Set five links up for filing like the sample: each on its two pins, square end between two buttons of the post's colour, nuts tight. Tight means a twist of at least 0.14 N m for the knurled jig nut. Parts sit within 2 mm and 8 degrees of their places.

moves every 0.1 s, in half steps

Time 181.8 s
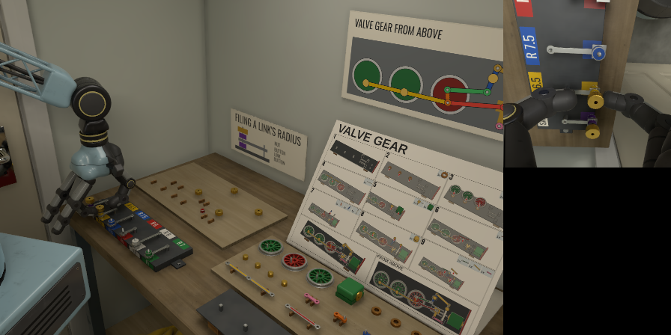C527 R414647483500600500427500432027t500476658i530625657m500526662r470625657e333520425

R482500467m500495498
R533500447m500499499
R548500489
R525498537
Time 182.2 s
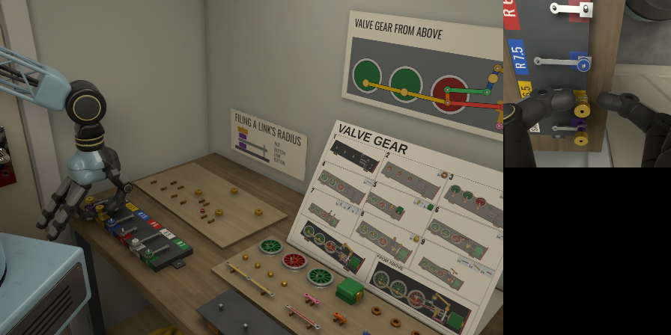C527 R416647478500600500427500432024t500475658i530625657m500522660r470625657e332518424

R476500542e495514501
R446500510e469506470
R480500467m500494498e479496476
R535500448m500498500
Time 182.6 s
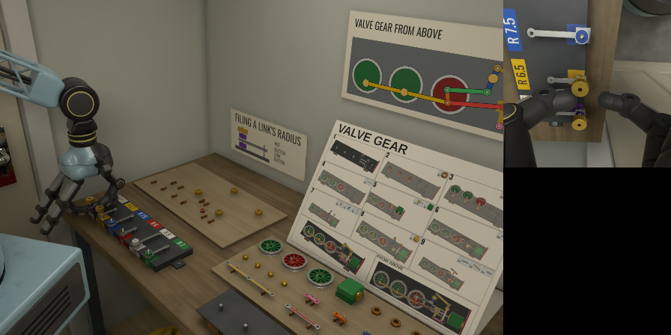C527 R409647482500600500427500432024t500476658i530625657m500523660r470625657e330519422

R549502487
R525500537
R475500543
R446500510m500497499e469504470
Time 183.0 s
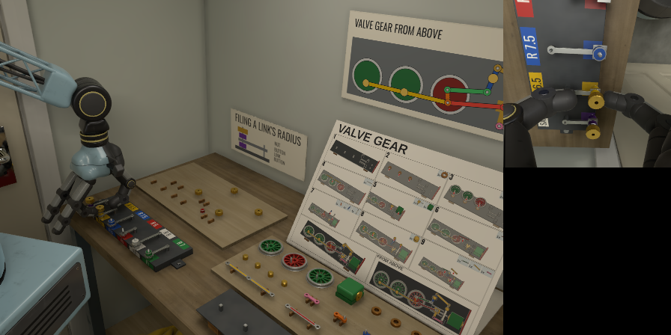C527 R414647483500600500427500432028t500476658i530625657m500527662r470625657e333519425

R481498466m500494498
R533500447m500498499
R550502490
R525500537
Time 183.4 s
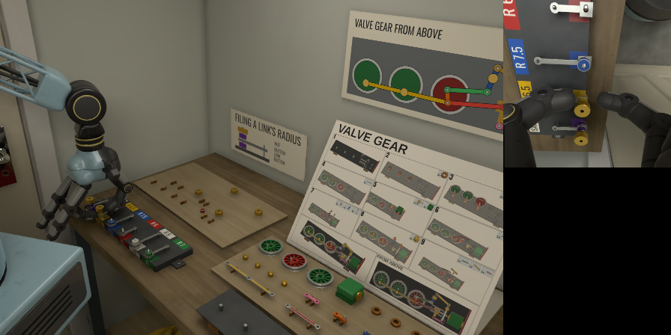C527 R416647478500600500427500432023t500475658i530625657m500521660r470625657e332518424

R476498542m500501500e493516500
R446500510e469504470
R482500467m500495498e480490475
R535500448m500498500e507486500
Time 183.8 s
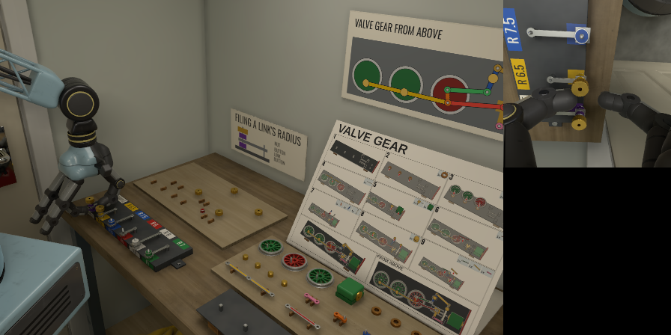C527 R410647481500600500427501432025t500474658i530625657m500523660r470625657e330519422

R548500489e524500523
R524498539e522512529
R476500542e496510502
R447502508e470500471
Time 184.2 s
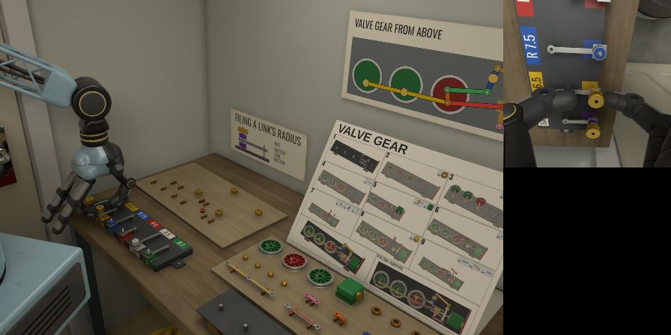C527 R414647483500600500427500432027t500476658i530625657m500527662r470625657e332520425

R482500467m500494498e482490476
R535498448m500498499e507488500
R548500489
R523500536m500501500
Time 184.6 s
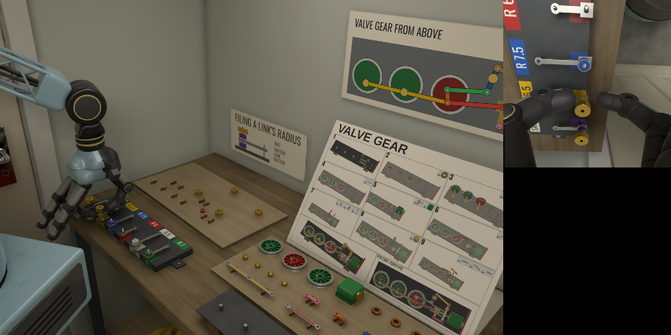C527 R416647478500600500427500432023t500475658i530625657m500521660r470625657e332519424

R476500542
R447500511
R481500468m500494498
R533500447m500498499e503492499
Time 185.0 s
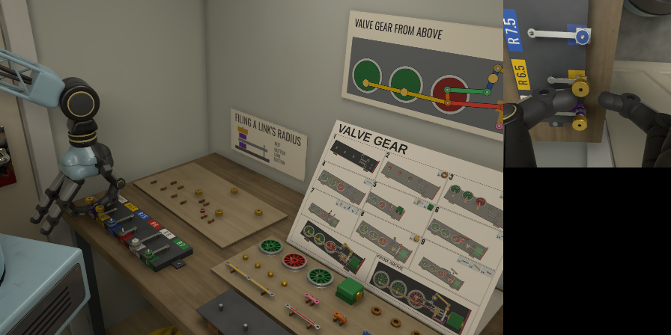C527 R410647481500600500427501432025t500474658i530625657m500523660r470625657e330518422

R549500487m500499500e519504523
R526500536e521514528
R476500542e496512502
R446500510
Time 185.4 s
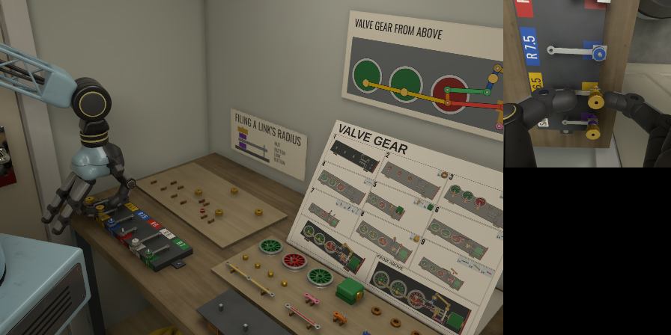C527 R414647483500600500427500432028t500476658i530625657m500527662r470625657e332520425

R481498468m500494498
R531500446m500498499
R536504474
R505504512500496500500
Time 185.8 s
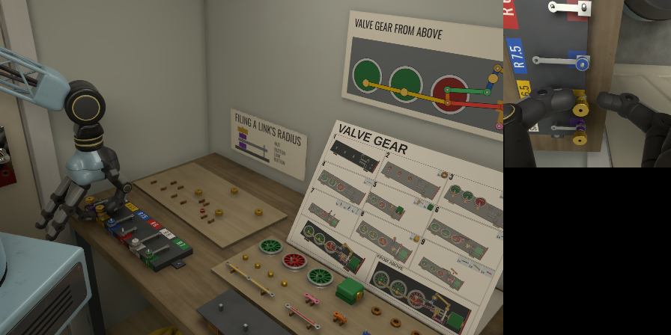C527 R414647477500600500427500432025t500474659i530625657m500522660r470625657e332518423

R492502526500466500500e505506507
R497502512500434500500e507496504
R504500500500418500500e510486503
R501498498500416500500
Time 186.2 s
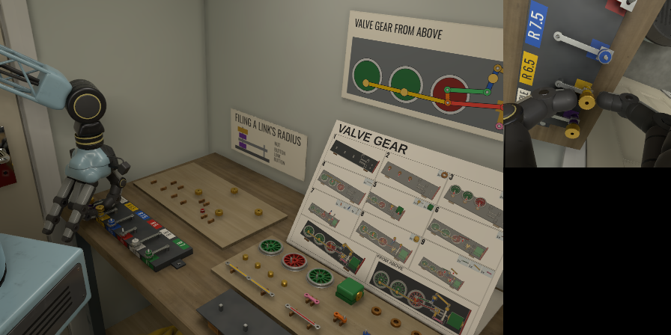C527 R413648481500600500460500408022t500476658i530625657m500522660r470625657e333517424

R500500500500416500500e512482503
R503500499502432501500
R500500500502464501500m500501500
R500498500
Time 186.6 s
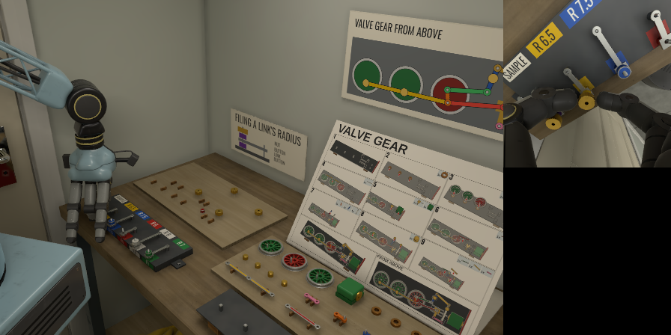C527 R413648481500600500505500400022t500476658i530625657m500522660r470625657e335514425

hold
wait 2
Rt500501500m500499500
Rt500505500m500495500
R502500501
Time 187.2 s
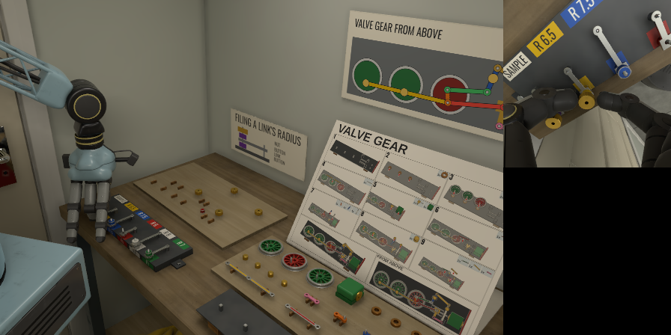C527 R413648481500600501506501400022t500476658i530625657m500522660r470625657e335514425

Rm500495500
Rt500499500m500499500
Rt500503498i500498502m500493496r500497502
Rt500508495i500494505m500485492r500494505
Rt500513492i500493506m500479487r500493506
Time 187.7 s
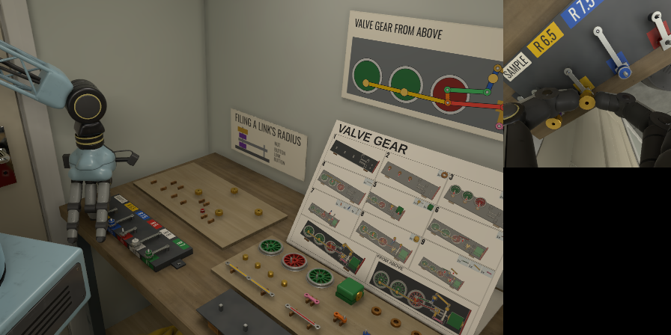C527 R413648481500600500506500400014t500480657i530623659m500517659r470621659e335514425

Rt500512493i500492506m500480488r500492506
Rt500513494i500492506m500479489r500492506
Ri500492506m500480489r500492506
R500498500i500492505r500492505
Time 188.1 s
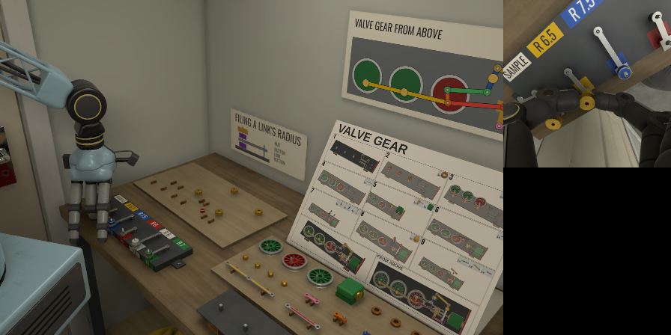C527 R413648481500600500506500400012t500481657i530613666m500517659r470612667e335514425

Ri500492505r500492505
Ri500492505r500492505
Ri500492505r500492505
hold
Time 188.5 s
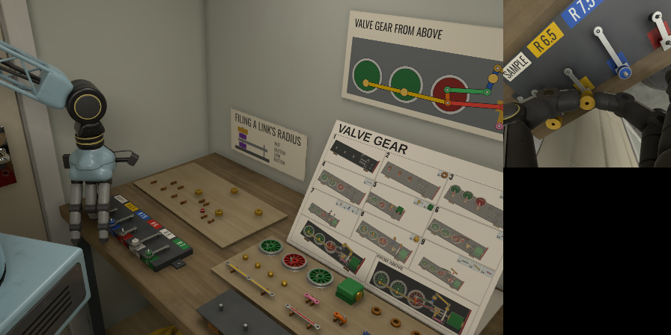C527 R413648481500600500506500400012t500481657i530604672m500517659r470604672e335514425

hold
hold
hold
R500498500500504500500
R500498500500510500500
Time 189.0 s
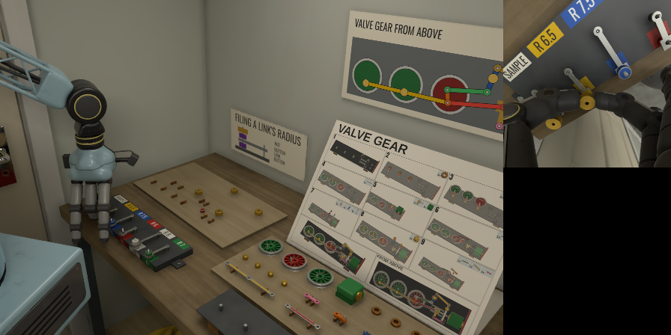C527 R413648481500600500506500400012t500481657i530600675m500517659r470599675e335514425

R500500500500520500500
R500500500500530500500
R500498500500542500500e490512497
R500498500500552500500
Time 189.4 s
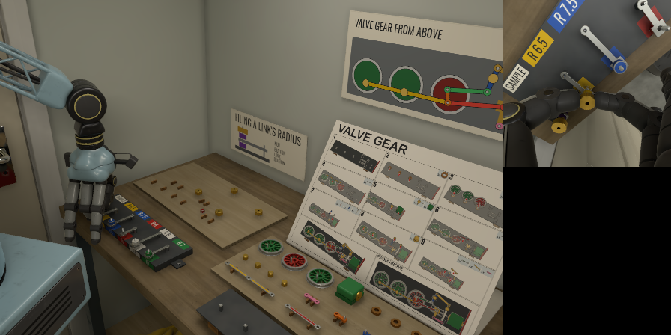C527 R413648481500600500484500401013t500481657i530600675m500517659r470599675e334515424

R500500500500558500500
R500500500500560500500
R500498500500560500500e488518497
R499500502500560500500t500511494i500499500m500481490r500499500
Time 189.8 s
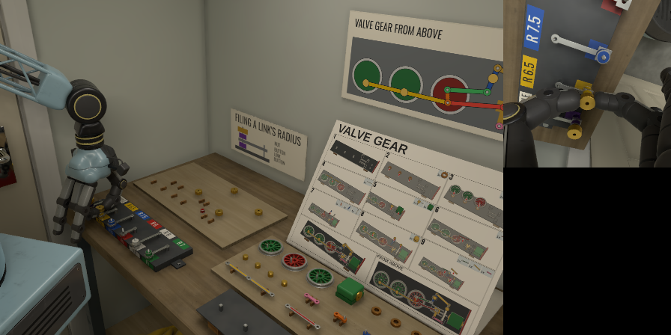C527 R413648481500600500444500417013t500481657i530600675m500517659r470599675e333518424

R499500502500558500500
R499498502500558500500i500499500r500499500
R499500502498560499500t500513493i500497501m500478488r500498501
R498500503500560500500r500497501e492516498
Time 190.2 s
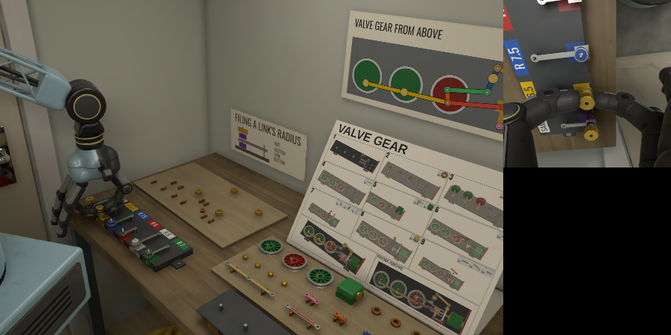C527 R413648480500600500414500449012t500481657i530598675m500517659r470598675e331520424

R499500502500560500500i500497501m500479488
R502500501500558500500
R502500501500558500500
R500500500500558500500
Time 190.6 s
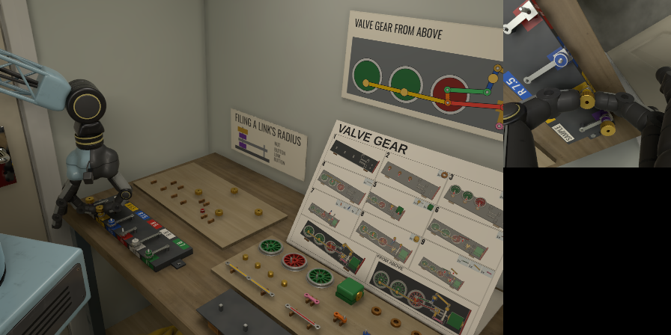C527 R413648481500600500400500490012t500481657i530595676m500516659r470595676e330522423

R500500500500538500500e494512499
hold
hold
hold
